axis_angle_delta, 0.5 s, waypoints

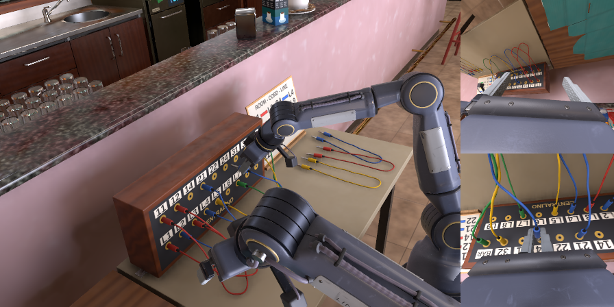R 584 -94 182, 57 0 -82, 1 100 0, 12. L 312 331 326, 53 -28 -80, 47 88 0, 110. Base. Camera 3 719 832, 53 -68 -51, -81 -57 -8

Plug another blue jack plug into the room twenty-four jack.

right position: 1.0 0.6 -0.7; rotation: -0.08 0.13 0.99 0.5; gripper: 0.0
left position: 0.0 0.0 0.0
base: 0.0 0.0 0.0
